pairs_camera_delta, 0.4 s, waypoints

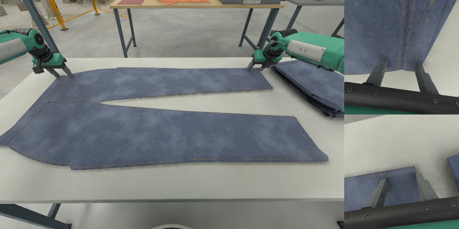R 431 -240 809, -1 24 97, 100 0 1, 58. L -535 -195 771, 0 41 91, -100 0 -1, 58. Base. Head 0 46. Camera 1239, 0 -69 -72

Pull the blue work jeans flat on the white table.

R: position x=+0 y=+2 z=+5 rotation rx=+0.1 ry=+0.0 rz=+0.0 | L: position x=+0 y=+1 z=+4 | base forward=+0 left=+0 turn_left=+0.0
